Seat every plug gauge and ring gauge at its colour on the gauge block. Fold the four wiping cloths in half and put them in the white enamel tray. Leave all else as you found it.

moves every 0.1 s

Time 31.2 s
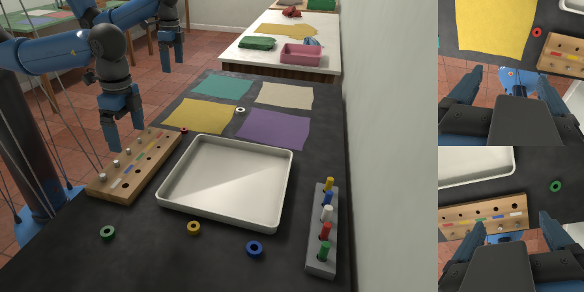C535 R446599398500600500470500405094e370550421 L461591504500600500469500405094e389558527

R500500500500500500496 L500500500500500500495
R498504496 L501505497500502500500
R496510490500500500488 L502512493500506500487
R494517482 L504520489500510500500
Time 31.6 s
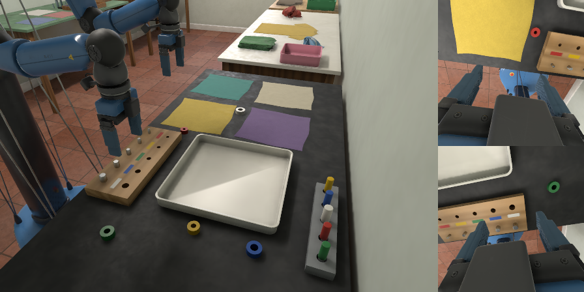C535 R445602395500600500470500405082e370550420 L462595502500600500463500407087e389557527

R492522476500500500490 L506527485500514500478
R491525473 L507531482500515500500
R491526472500500500493 L508532481500515500491
R491526472 L508532482500516499500
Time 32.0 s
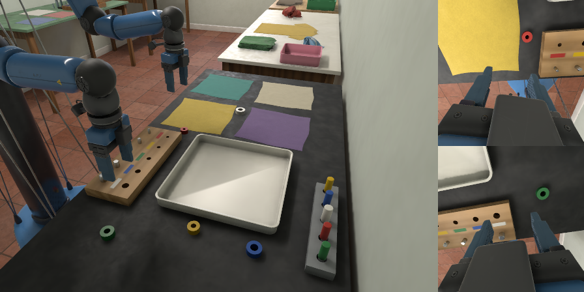C535 R442614383499600500470500405067e369550416 L465609495499600501443500418063e391556524

R491526473500500499492 L507531482499516499491
R491526473 L507531483499516500500
R491525473499500500494 L507532482500516500494
R492524474 L507530483500515499500
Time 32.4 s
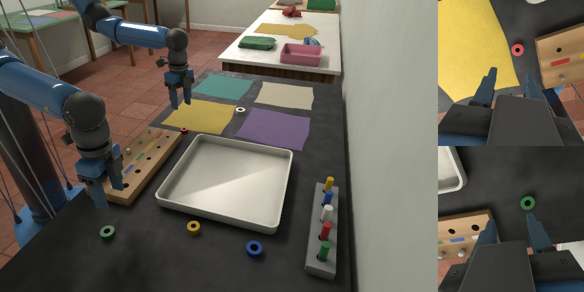C535 R438625371500600500470500405053e370547410 L469624487499600501425500434048e396553520

R493522476500500500497 L506527485499513499496
R494518480 L505522487499511499500
R495513486 L504516490500508499500
R497507492 L502509495500505500500
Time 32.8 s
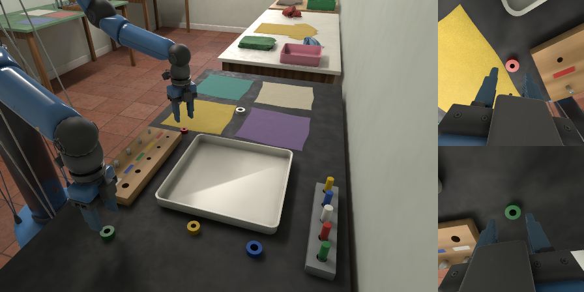C535 R435633363500600501470501405050e374542403 L471633482500600500416500446044e402548515

R499502497
hold
hold
L500501500
